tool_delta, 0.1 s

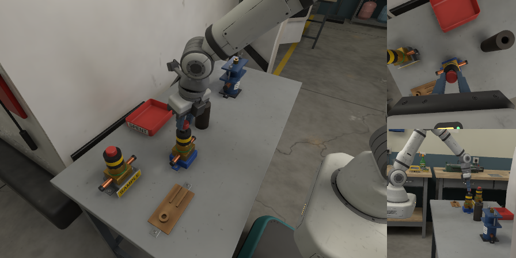R -13 417 472, -14 98 16, 73 -1 69, 27. Base. Camera 1387, 2 68 73, 100 -3 0

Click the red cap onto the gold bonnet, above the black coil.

R498500509500500500490 B500500500
